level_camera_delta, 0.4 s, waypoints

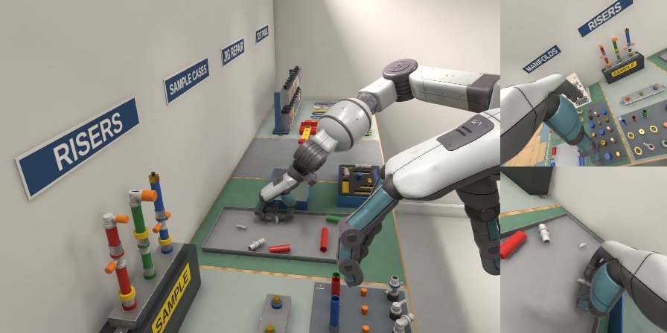R 43 711 1114, 0 100 1, -100 0 7, 10, tips 24 36 134, 26 80 135, 9 54 93. L 163 268 332, 0 100 0, 100 0 -7, 119, tips 22 14 152, 30 -130 154, 6 -130 154. Base. Camera 714, -2 41 91, 100 6 0

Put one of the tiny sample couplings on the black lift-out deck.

R501503500500500499491t500507500i500496501m500500500 L499501500500500500500 B500500500
